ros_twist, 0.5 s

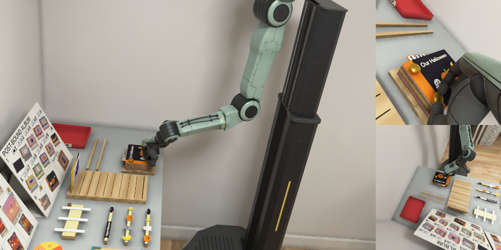R 490 13 49, 3 -2 -100, 39 -92 3, 7, tips 22 37 128, 24 73 130, 8 54 75, -14 51 68. Base. Camera 509 1598 1071, -10 -88 -46, -99 4 12

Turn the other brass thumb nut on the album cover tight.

twist: {linear: {x: -0.003, y: 0.004, z: 0.001}, angular: {x: 0.00, y: 0.01, z: -0.99}}
gripper: {position: 0.000}
thumb: {thumb_x: 0.003, thumb_y: 0.000, thumb_z: 0.000}
index: {index_x: 0.000, index_y: 0.000, index_z: 0.000}
middle: {middle_x: 0.000, middle_y: 0.000, middle_z: 0.000}
ring: {ring_x: 0.000, ring_y: 0.000, ring_z: 0.000}
cmd_vel: {linear: {x: 0.000, y: 0.000}, angular: {z: 0.000}}
